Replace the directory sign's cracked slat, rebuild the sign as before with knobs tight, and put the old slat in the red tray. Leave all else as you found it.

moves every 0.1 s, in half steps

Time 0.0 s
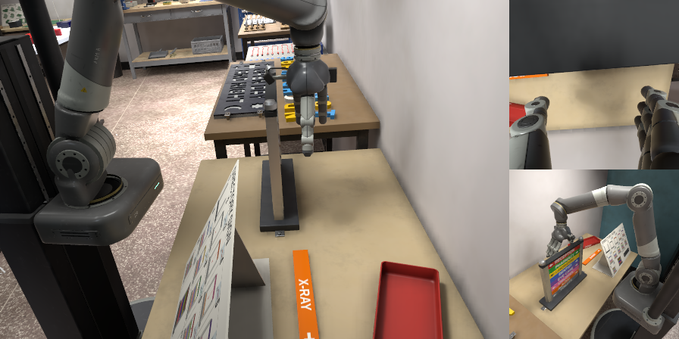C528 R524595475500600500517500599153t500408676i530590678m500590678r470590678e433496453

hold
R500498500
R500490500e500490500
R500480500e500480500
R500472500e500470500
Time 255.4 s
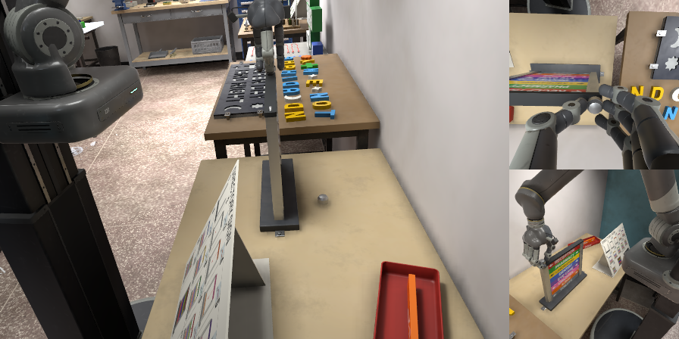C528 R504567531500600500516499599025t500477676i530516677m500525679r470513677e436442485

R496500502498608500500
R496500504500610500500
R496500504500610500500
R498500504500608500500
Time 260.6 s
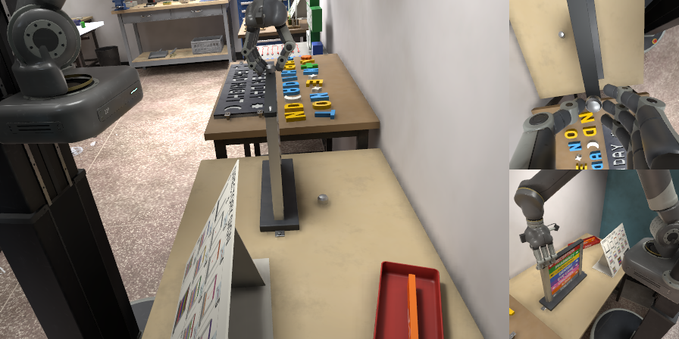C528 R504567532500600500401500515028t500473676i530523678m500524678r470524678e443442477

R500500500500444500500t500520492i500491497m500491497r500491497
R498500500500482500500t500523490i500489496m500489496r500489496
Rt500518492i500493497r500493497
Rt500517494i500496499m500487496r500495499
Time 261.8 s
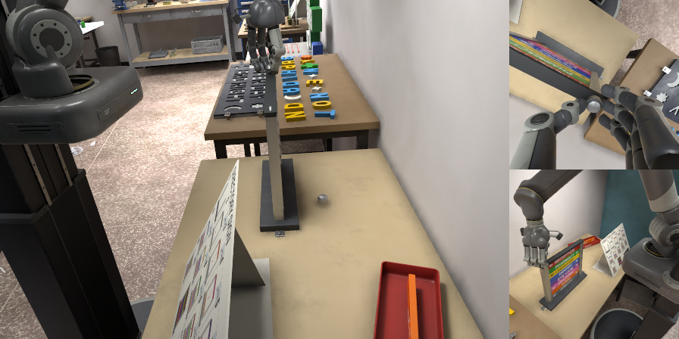C528 R504567532500600500469501595026t500474676i530520677m500524678r470520677e439442483

R498500500502612500500t500505499i500501500m500496499r500501500
R498500500502612500500t500509497i500498499m500495498r500498499e480500525
R498500502500610500500t500511496i500496499m500494498r500497499
R498500502500608500500t500510497i500497499m500493498
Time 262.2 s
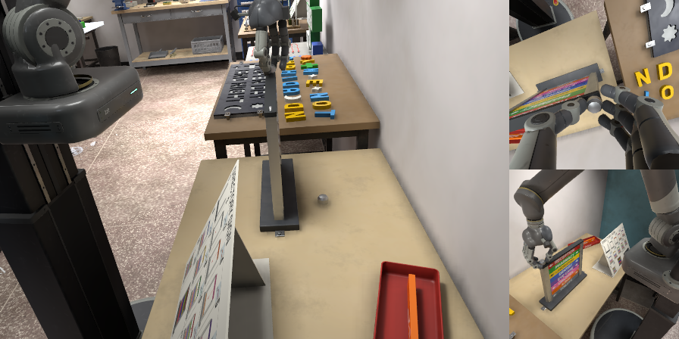C528 R504567532500600500550500587025t500476675i530519677m500524678r470519677e435443488

R498500502500610500500i500498500r500498500
R498500504500610500500
R500500504500610500500t500507498m500493498
R500500502500610500500t500505498i500501500m500494498r500501500e478506532
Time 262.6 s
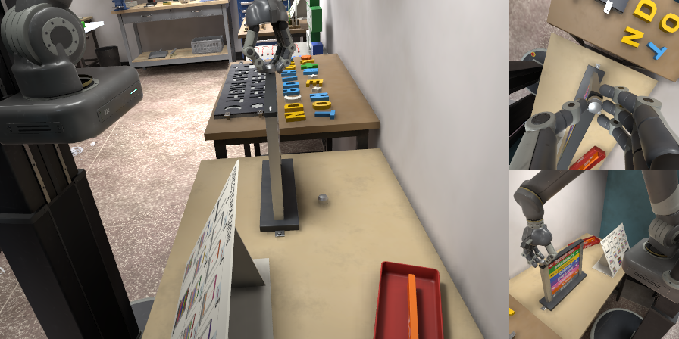C528 R504567532500600500598500521025t500477675i530518677m500524678r470518677e431443493

R500500502500610500500t500503499i500502501m500495499r500502501
R500500502500608500500t500502500i500503501m500496500r500503501
R502500500500608500500t500501500m500496499
R502500500500608500500
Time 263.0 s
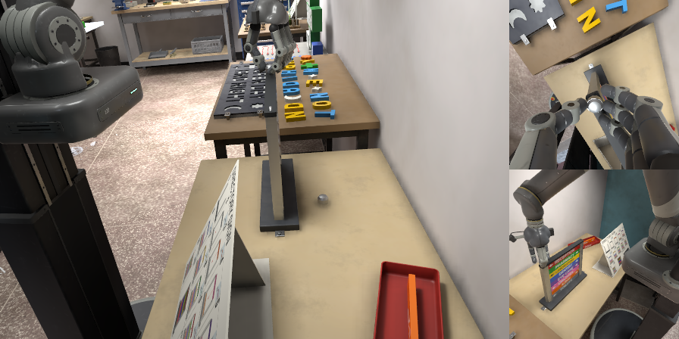C528 R504567532499600500581500441026t500476676i530520678m500525678r470520677e427445499

R500500500500608498500e474516536
R500500500500608498500t500501499i500501500m500497499r500501500
R500500500500608500500
R500502500500608500500
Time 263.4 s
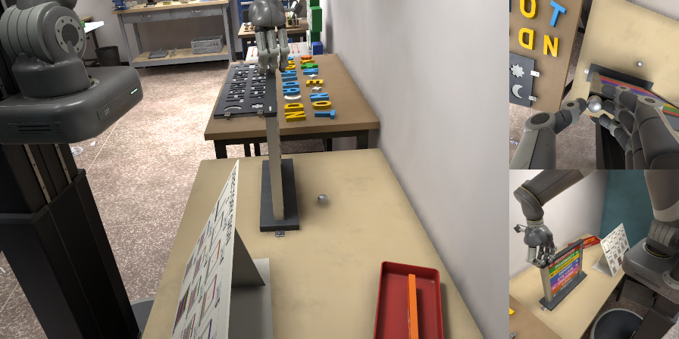C528 R504567532500600500510500401027t500475676i530521678m500525678r470521678e422449507

R500500500500608500500t500504499i500499500m500495499
R498500500500608500500t500507498i500498499m500493498r500498499e473530546
R500500500500604500500i500497499r500497499
R500500500500576500500t500502499i500499500m500498499r500499500
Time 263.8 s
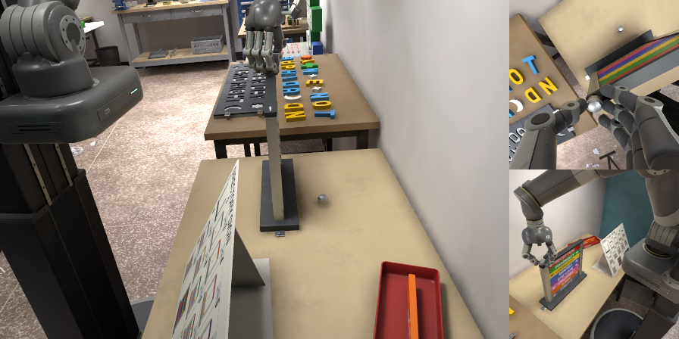C528 R504567532500600500437500423025t500476675i530519677m500524678r470519677e416455516

R498500500500544500500t500499500i500502501m500501500r500502501
R498500498500518500500t500497500i500504501m500502500r500504501
Rt500496500i500506500m500504500r500505500
Rt500495500i500506500m500505500r500506500
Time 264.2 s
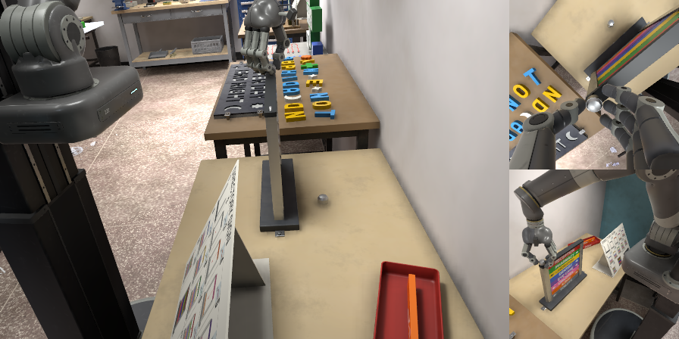C528 R504567532500600500427500431031t500473676i530523678m500527678r470523678e415457518

R500500500500500500500t500495500i500507500m500503500r500506500
R500500500r500505500
R500500500500494500500
R500500498500458500500r500502500
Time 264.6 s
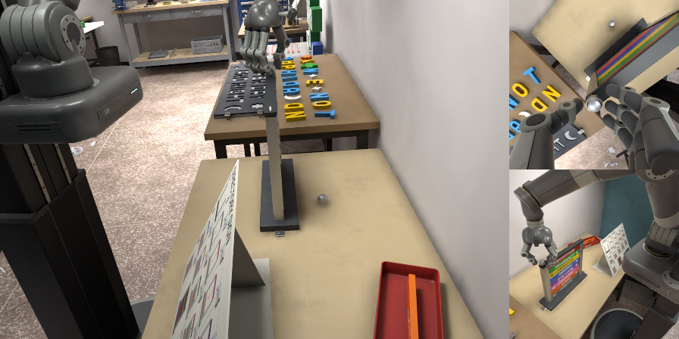C528 R504567532500600500432500427038t500469676i530529678m500529678r470528678e415457518

R500498498500416500500
R502496498500396500500
R500494500500392500500
R500496502500390500500
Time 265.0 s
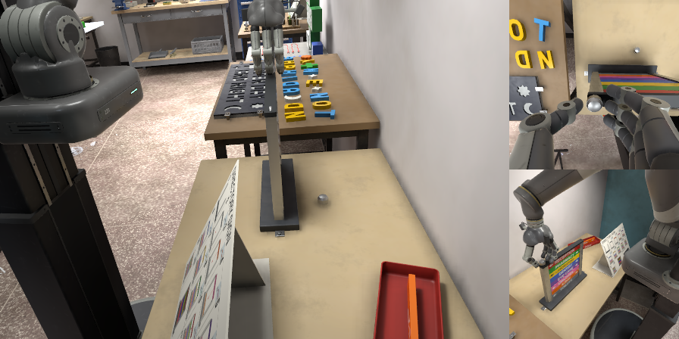C528 R504567532500600500504500400038t500468676i530529678m500529678r470529678e420450510

R500496500500390500500
R500498498500392500500
R500498498500392500500e518486469
R500498500500392500500
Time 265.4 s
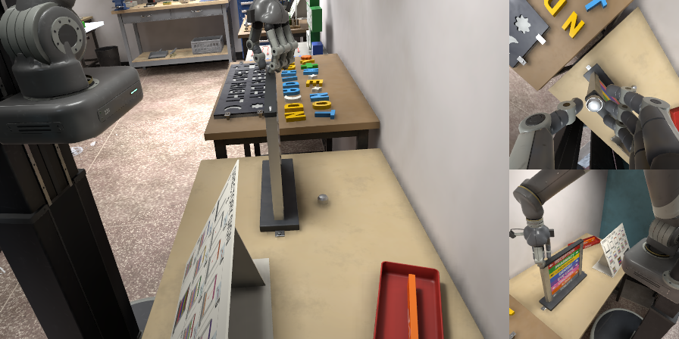C528 R504566532500600500577500436038t500468676i530529678m500529678r470529678e425446502

R498500500500392500500
R500500500500392500500
R500500498500394502500
R500498500500394502500
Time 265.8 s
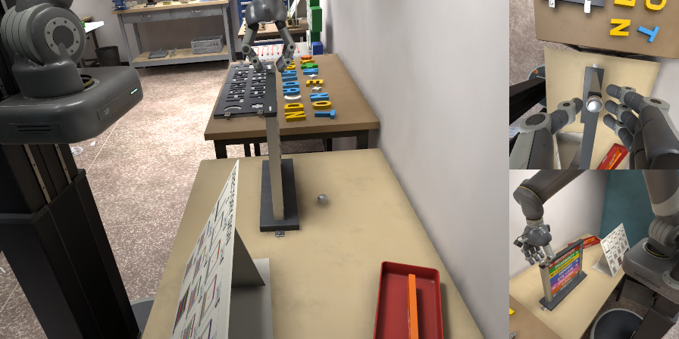C528 R504566532500600500599500514038t500468676i530529678m500529678r470529678e429444495

R500500500500392500500
R500500500500392500500e515494479
R500500498500392500500
R500500500500392500500
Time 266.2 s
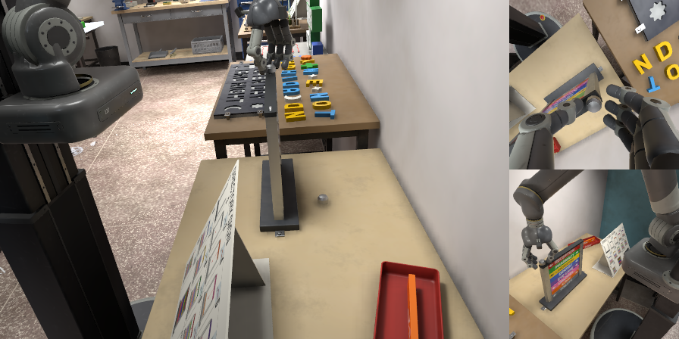C528 R504566532500600500556500583038t500468676i530529678m500529678r470529678e433442489

R500500498500392500500
R500498500500392500500
R500500500500392502500e515500483
R500500500500392502500
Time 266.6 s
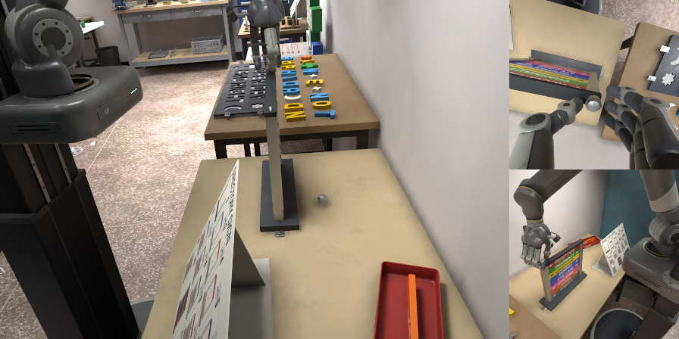C528 R504566532500600500475500597038t500468676i530529678m500529678r470529678e437442484

R500502500500392500500t500503500i500497500m500497500r500498500
R500502498500392500500t500505500i500496500m500495500r500496500
R500502498500392500500i500496500m500495500
R500504500500392500500t500505500i500496500m500495500r500496500
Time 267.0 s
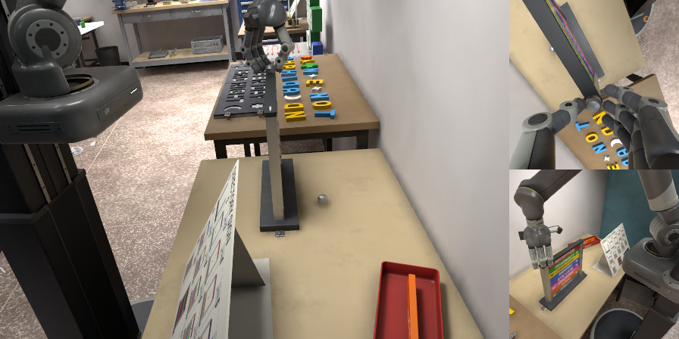C528 R504567532500600500412500547030t500472676i530526678m500525678r470526678e441442479

R500504500500398500500t500504500i500496500r500496500
R500502500500434500500t500504499i500499500m500498499r500499500
R498500500500476500500t500516494i500493498m500492497r500494498
Rt500526488i500488496m500486495r500488496e494498504
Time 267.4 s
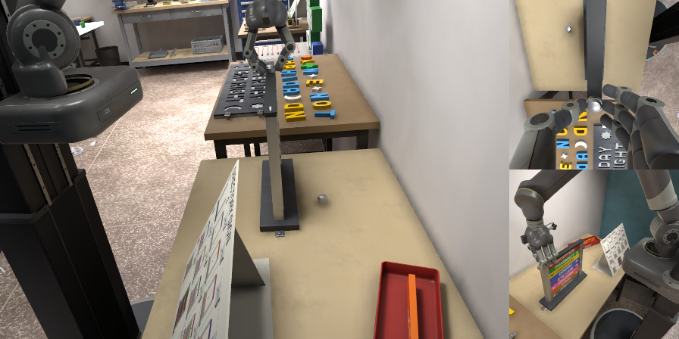C528 R504567532500600500400500508025t500476675i530521677m500523678r470522677e444443476

hold
Rt500523490i500492497m500484495
R494498500500506500500t500518494i500498500m500484496r500498500
R494498500500542500500t500514495i500502501m500487497r500502501
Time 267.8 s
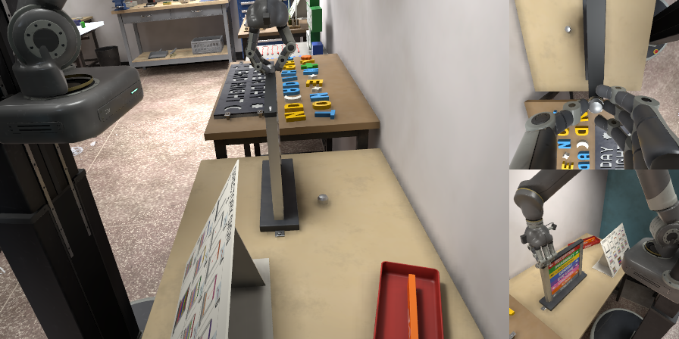C528 R505567532500600500401500513023t500478674i530512674m500525678r470512674e443443477

R494498500500582500500t500510497i500504502m500489497r500504502
R494498502500602500500t500507498i500506502m500491498r500506502
R494498502500608500500t500504499i500506502m500493498r500506502
R494498502500610500500t500502500i500506502m500494499r500506502
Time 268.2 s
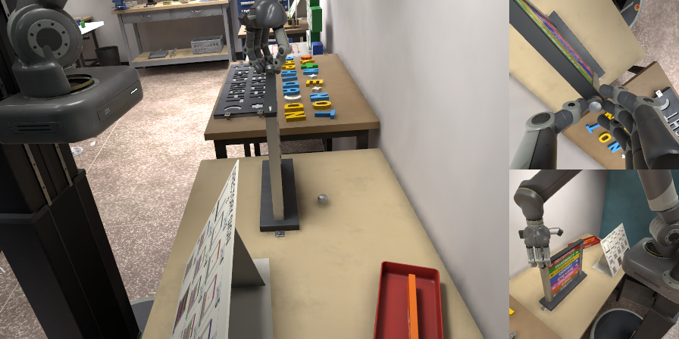C528 R504567532500600500438500578025t500476676i530518676m500524678r470518676e441443480

R496500502500612500500t500502499m500495499e478498526
R496500502500612500500m500495499r500503501
R496500502500610500500t500503499i500502500
R498500502500610500500t500504499i500501500
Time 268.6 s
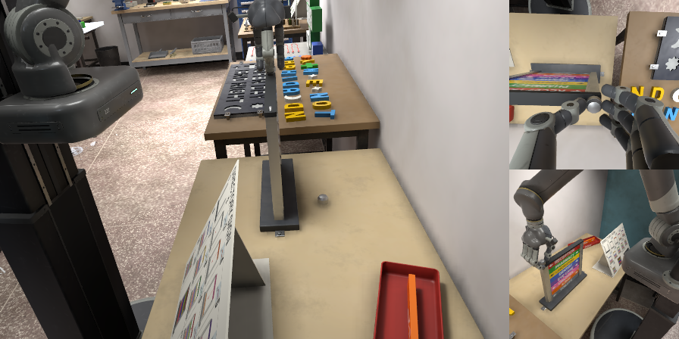C528 R504567532500600500516500599026t500475676i530521677m500523678r470522677e437442486

R498500502500612500500t500507498i500499500m500494499r500499500
R498500502500612500500t500509497i500497499m500493498r500497499e478502528
R498500502500610500500t500510497
R498500502500608500500t500509497
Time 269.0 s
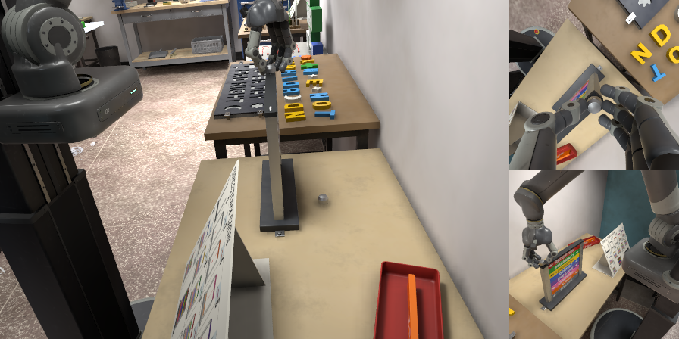C528 R504567532500600500584500554025t500476676i530519677m500524678r470519677e433443491

R500500502500610500500t500507498
R500500502500612500500t500506498i500500501m500493498r500501500
R500500502500610500500t500505499i500501501m500494499e476508532
R500500502500608500500t500504499
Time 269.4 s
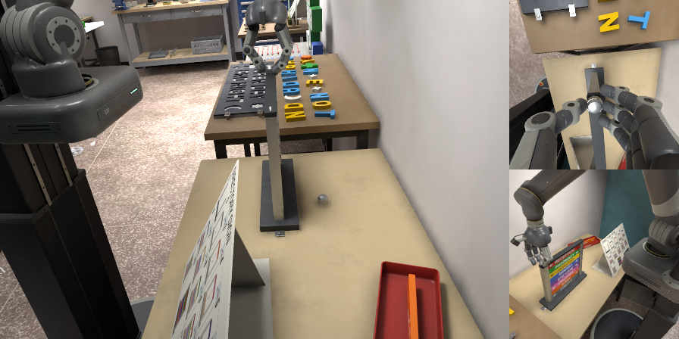C528 R504567532500600500598500482025t500476676i530519677m500524679r470520677e429444497

R500500500500608500500t500503499i500501500
R500500500500608500500t500502499i500502500m500495498r500502501
R500500500498608500500t500501500
R500500500498608500500e475520540
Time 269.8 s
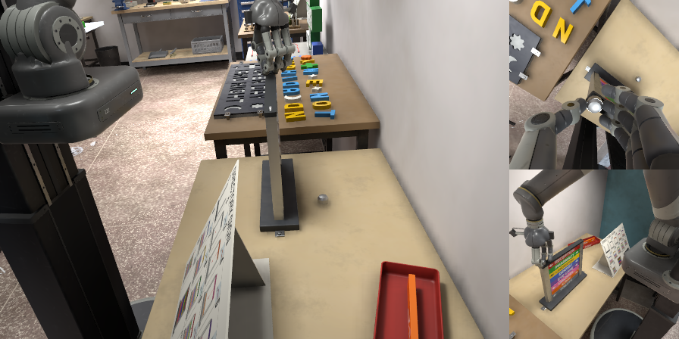C528 R504567532500600500544500410026t500475676i530521677m500524678r470521677e424447504

R500500500500608500500t500503499m500494498
R498500500500608500500t500505498i500499500m500493498r500499500
R498500500500608500500
R498500500500608500500
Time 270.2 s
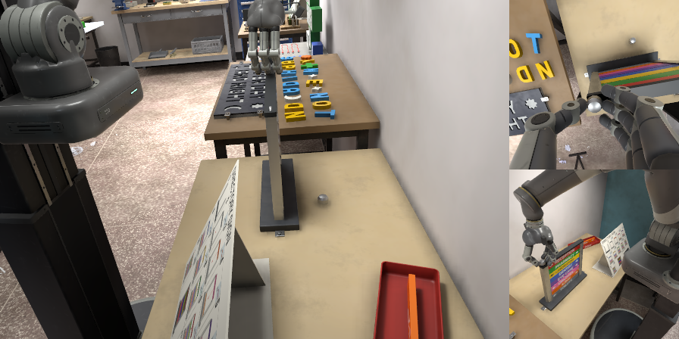C528 R504567532500600500462500407025t500476676i530520677m500524678r470521678e419452512

R498500500500606500500t500504499m500494499e473534546
R498500500500578500500t500502500m500498500
R498500500498544500500t500499500i500501500m500501500r500501500
R500500498498520500500t500498500i500503500m500502500r500503500
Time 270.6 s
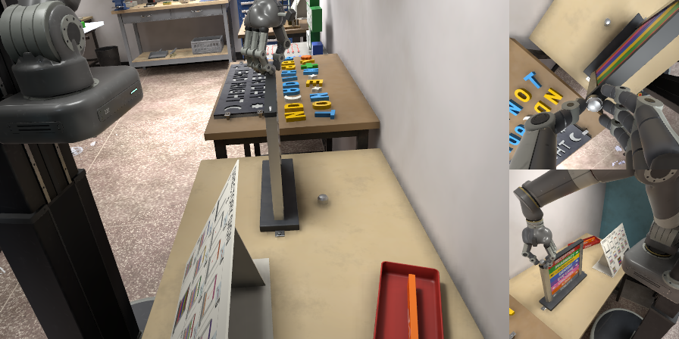C528 R504567532500600500422500438027t500474676i530520677m500525679r470521678e414458520

Rt500497500i500504500m500503500r500504500
Rt500496500i500505500m500504500r500505500
Rt500495499i500506500m500504499r500506500
Rt500496500i500505501
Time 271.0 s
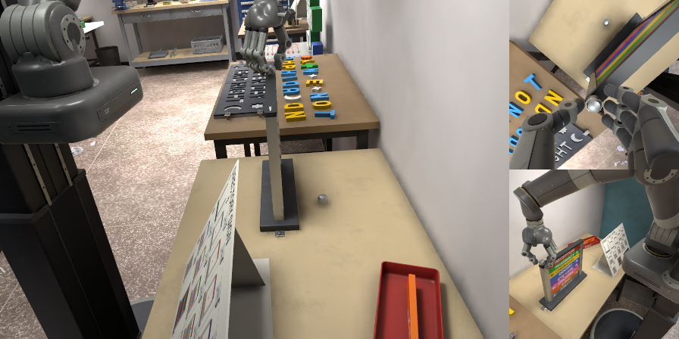C528 R504567532500600500421500438035t500470676i530526677m500529678r470527678e414458520

Ri500504501
R500498500500482500500
R500498500500440500500r500501500
R500498498502406500500i500501500
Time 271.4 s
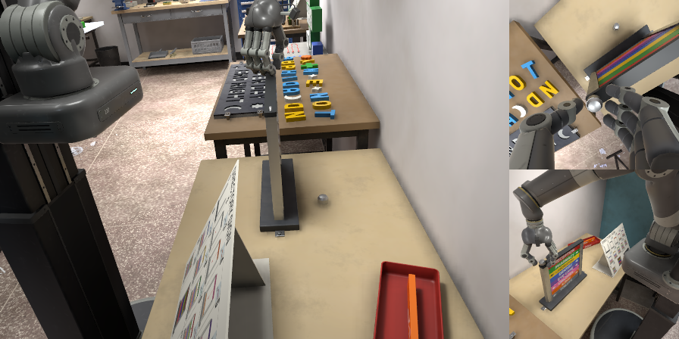C528 R504567532500600500444500417038t500469676i530529678m500530678r470529678e416456517

R500496498502392500500
R500496500500390500500
R498496502500392500500
R500496500500392500500
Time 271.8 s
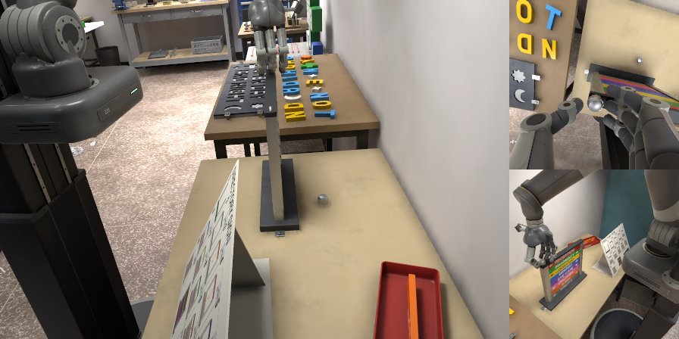C528 R504567532500600500524500403038t500469676i530529678m500530678r470529678e421449508

R500498498500392500500
R500498498500392500500e518486471
R500500500500392500500
R498500502500392500500
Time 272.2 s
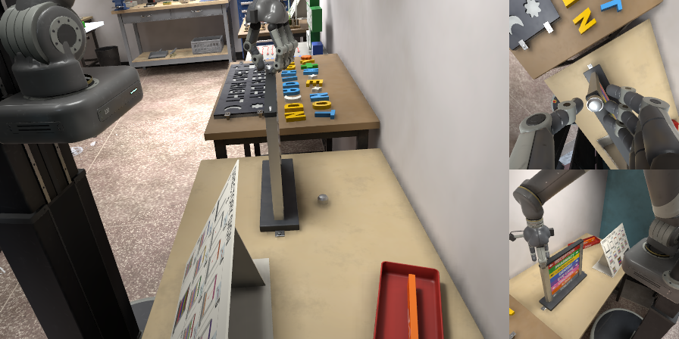C528 R504567532500600500588500453038t500469676i530529678m500530678r470529678e426445500

R500500500500392500500
R500498498500392502500
R500500498500394502500
R500500500500392500500
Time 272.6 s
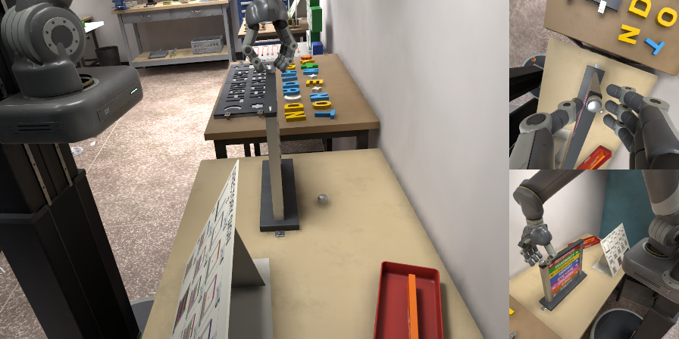C528 R504566532500600500594500534038t500469676i530529678m500530678r470529678e431443493

R500500500500392500500e515496479
R500498500500392500500
R500500500500392500500
R500500498500392502500
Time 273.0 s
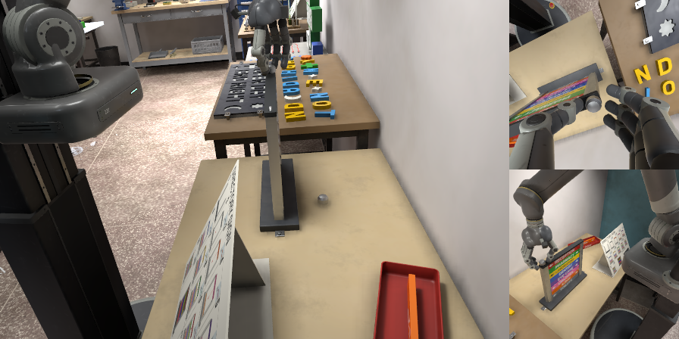C528 R504567532500600500537500593038t500469676i530529678m500530678r470529678e434442488

R500500498500392502500
R500500500500394500500
R500500500500394500500e513500483
R500502500500392500500t500505500i500495500m500496501r500496501
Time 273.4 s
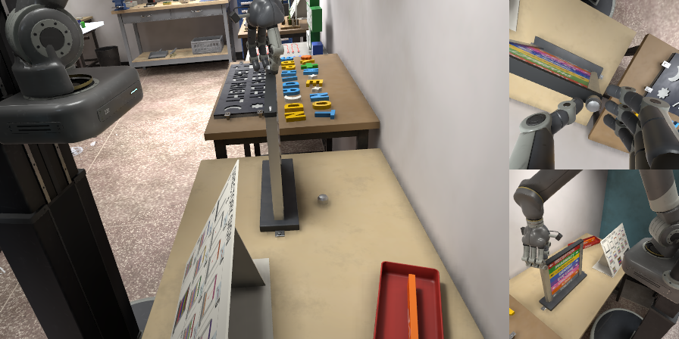C528 R504566532500600500466500594038t500469676i530529678m500530678r470529678e438442483

R500504500500392500500
R500504498500390500500t500505500i500495500m500495500r500496500
R500502500500390500500t500501500i500499500m500498500r500499500
R500500500500410500500t500507498i500497499m500496499r500496499
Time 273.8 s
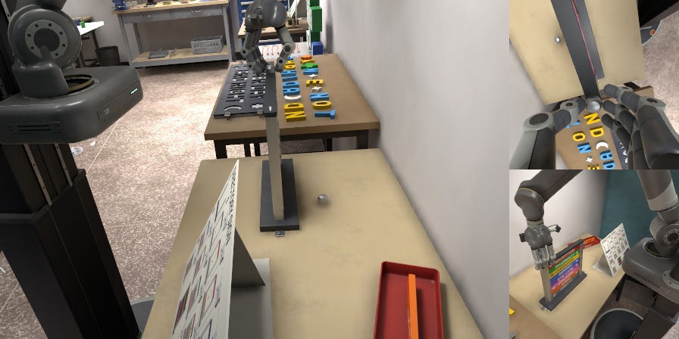C528 R504567532500600500404500529030t500473676i530525678m500525678r470525678e442443478

R500500500500454500500t500516494i500492497m500492497r500492497
Rt500527489i500486495m500486495r500485495
Rt500523490r500488496
R494498502500500502500t500520492i500493498m500486496r500493498
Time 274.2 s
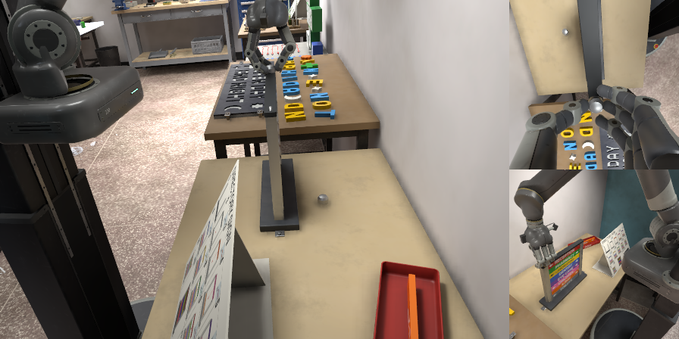C528 R505567532500600500401500517023t500479674i530512674m500525678r470512674e443443477

R492498503t500516494i500499501m500487497r500499501
Rt500512496i500503502m500489498r500503502
R492500503500518500500t500506498i500505502m500492498r500506502e489496509
R492500503500558500500t500504499i500506502m500493498r500506502e483496517
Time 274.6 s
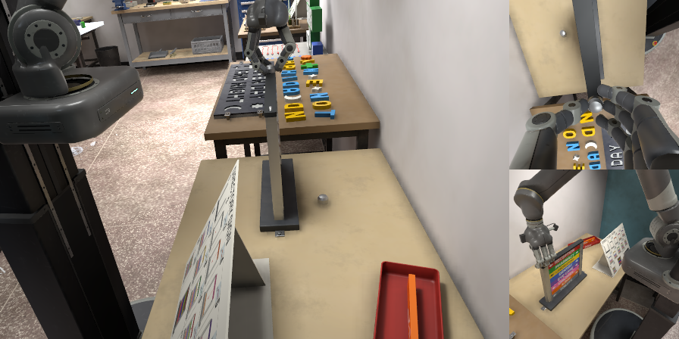C528 R505567532500600500404500527024t500478675i530515675m500525678r470515676e443443478

R494500500500592500500t500501500i500506502m500495499r500506502e481496519
R494500502500608500500i500505502r500505502
R496500502500610500500r500503501
R496500502500610500500m500497499
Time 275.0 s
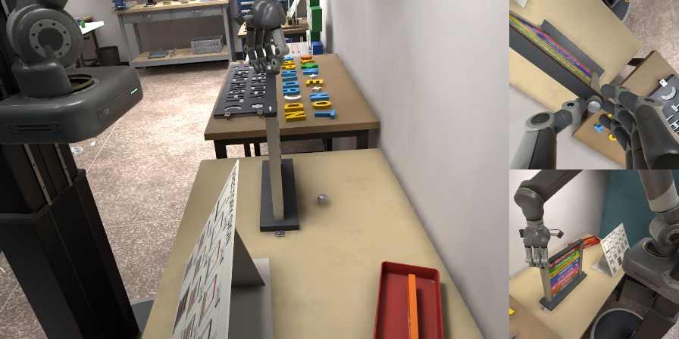C528 R504567532500600500452500588026t500475676i530520678m500524678r470521678e440442482

R498500502500612500500
R498500502500612500500
R498500502500612500500e480500527
R498500502500610500500
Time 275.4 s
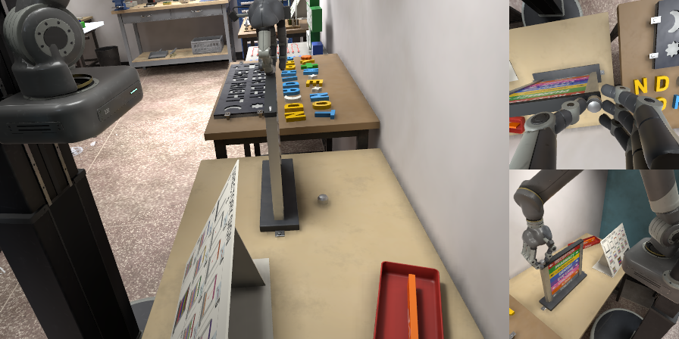C528 R504567532500600500533500594026t500475676i530520678m500524678r470521678e436443487

R498500502500612500500
R498500502502612500500
R498500502502610500500
R498500502500610500500e476508532
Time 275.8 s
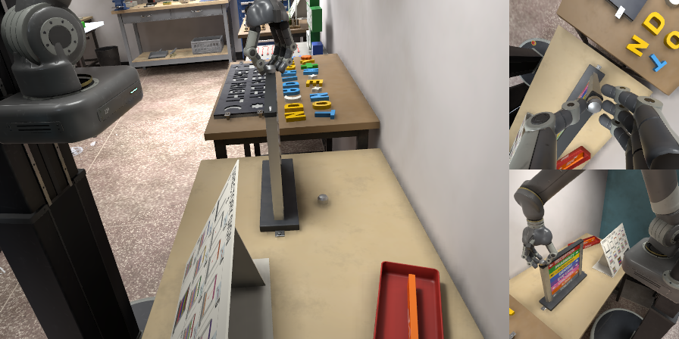C528 R504567532500600500592500538026t500475676i530520678m500524678r470521678e432443491

R500500502500610500500t500505499i500499500m500496499r500499500
R500500502500610500500
R500500500500608500500t500504499
R500500500500608500500t500502499i500501500m500496499r500501500
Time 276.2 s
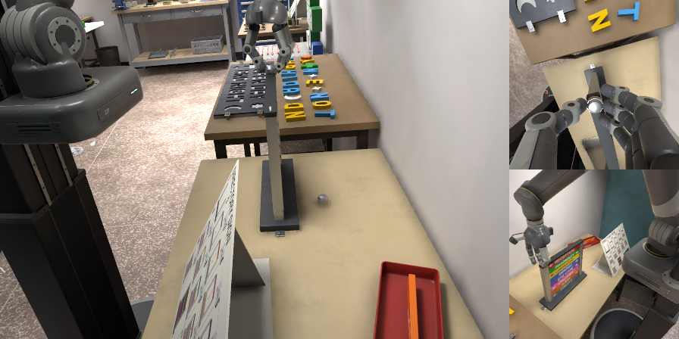C528 R504567532500600500590500457026t500476676i530519678m500525678r470520678e428445498

R500500500498608500500m500497499
R500500498498608500500t500501499e475516538
R500500498500608500500
R498500500500608500500t500503499m500496499
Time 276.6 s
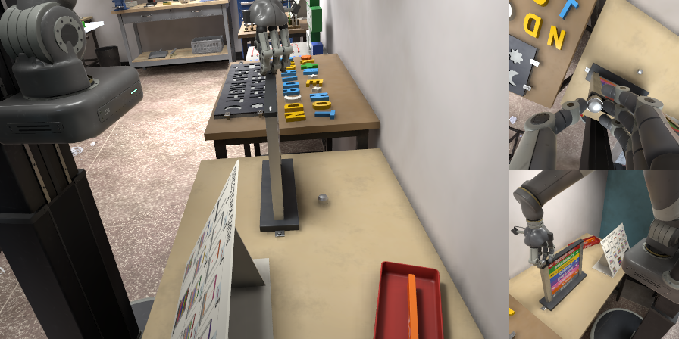C528 R504567532500600500528500404027t500475676i530521678m500525678r470521678e423448506

R500500498500608500500t500506499i500498500m500494499r500498500
R500500500500608500500t500509497i500497499m500492498r500497499
R498500500498608500500e471530546
R500500498498608500500m500494498
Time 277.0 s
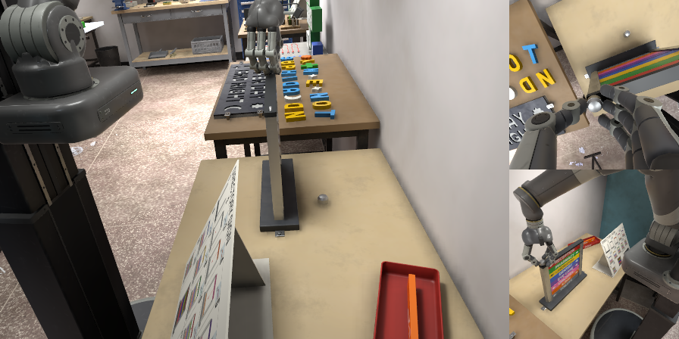C528 R504567532500600500448500415025t500476676i530518677m500525678r470519677e417454514

R498500498500598500500t500504499m500496499
R498500498500566500500t500501500i500501501m500499500r500501501
R498500498500534500500t500499500i500502500m500501500r500502500
R498500498500514500500t500498500i500504501m500503500r500504501
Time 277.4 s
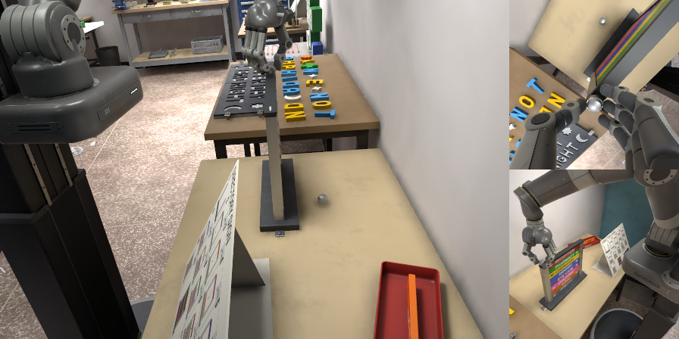C528 R504567532500600500416500445028t500475676i530519677m500526679r470520677e414459521

Rt500497500i500505500m500504500r500505500
Rt500495500i500508501m500506500r500507501
Rt500494499i500507500m500503499r500507500
Ri500506500
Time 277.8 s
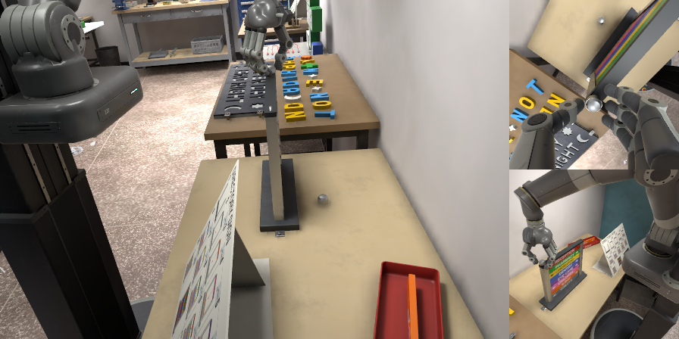C528 R504567532500600500416500446038t500470676i530527678m500530678r470527678e414459521

Rt500498500m500499500r500503500
R500498500500486500500
R500498500500444500500
R500498500500406500500
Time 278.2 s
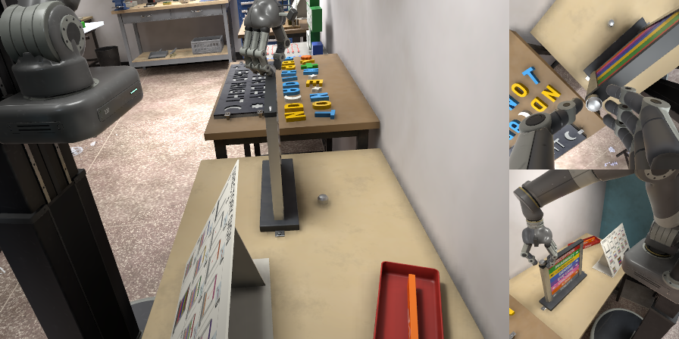C528 R504567532500600500435500424038t500468676i530529678m500529678r470529678e415457518

R502496498500394500500
R500496498500392500500
R500496500500392500500
R500496500502392500500e520478465
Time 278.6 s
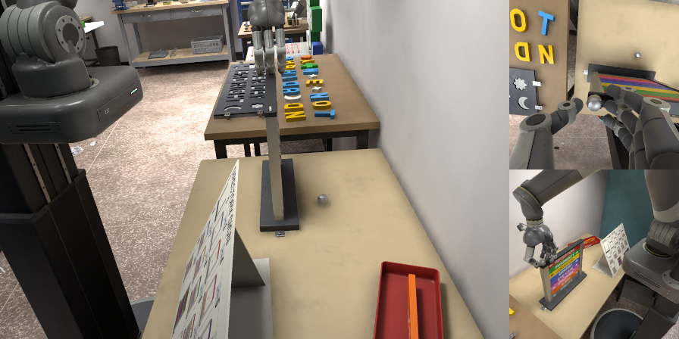C528 R504567532500600500513500401038t500468676i530529678m500529678r470529678e421450509

R500496500502392500500
R500500500500392500500
R500500500500392500500
R500498500500392500500
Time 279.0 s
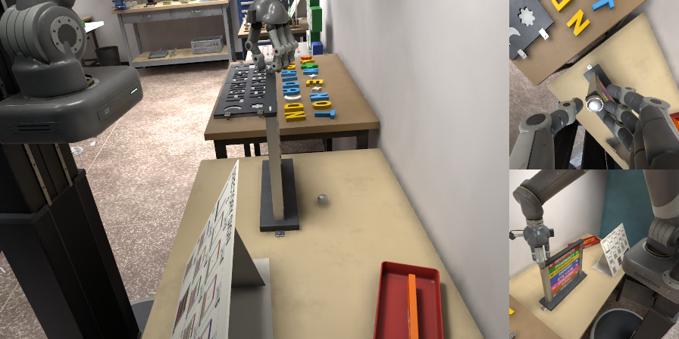C528 R504567532500600500583500444038t500468676i530529678m500529678r470529678e425446501

R498498498500392500500
R500500498500392500500
R500500500500392500500
R500498500500392500500e516494477
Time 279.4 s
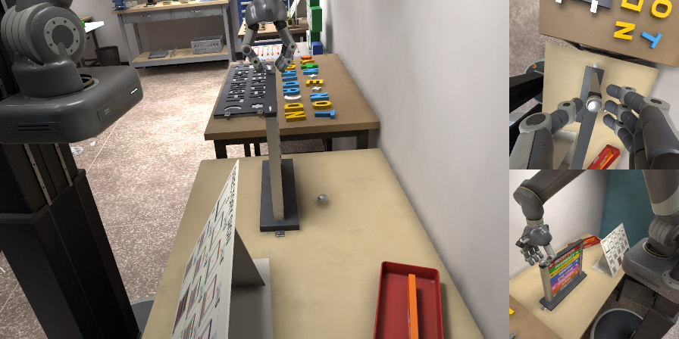C528 R504566532501600500597499524038t500468676i530529678m500529678r470529678e430443494

R500500498500392502500
R500500500500392502500
R502500500500392500500
R500500498500392500500
